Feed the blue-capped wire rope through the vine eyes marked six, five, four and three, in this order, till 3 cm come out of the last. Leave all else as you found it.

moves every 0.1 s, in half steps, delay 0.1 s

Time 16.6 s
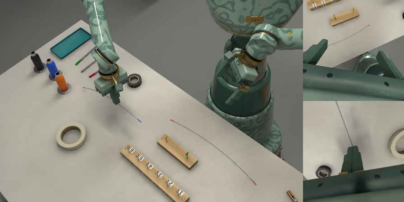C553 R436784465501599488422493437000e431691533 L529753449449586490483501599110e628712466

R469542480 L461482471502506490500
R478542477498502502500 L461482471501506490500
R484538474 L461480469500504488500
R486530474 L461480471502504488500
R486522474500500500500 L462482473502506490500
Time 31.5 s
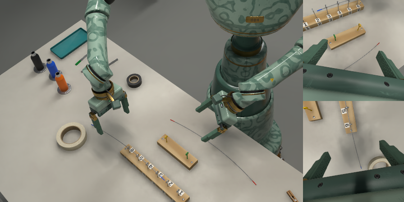C553 R439774437506598484432492427110e438698515 L511781434428569493490500600110e607721477

done
